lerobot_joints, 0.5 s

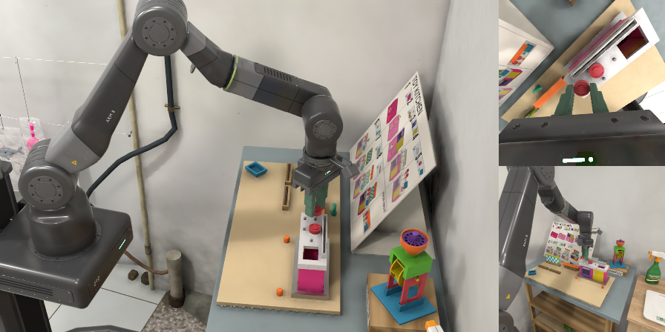R joints -21 45 69 1 67 47, 596 140 143, 0 0 -100, -44 -90 0, 26. Torso joints 474. Base. Camera 803 -1018 1090, -24 78 -58, 95 30 0
{"j1.pos": -20.5, "j2.pos": 45.0, "j3.pos": 69.2, "j4.pos": 0.5, "j5.pos": 67.2, "j6.pos": 46.5, "grip.pos": 24, "t1.pos": 473.8, "forward.pos": 0.0, "left.pos": 0.0, "turn_left.pos": 0.0}

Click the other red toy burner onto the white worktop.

{"j1.pos": -20.6, "j2.pos": 45.8, "j3.pos": 70.0, "j4.pos": 0.6, "j5.pos": 65.5, "j6.pos": 46.6, "grip.pos": 0, "t1.pos": 473.8, "forward.pos": 0.0, "left.pos": 0.0, "turn_left.pos": 0.0}
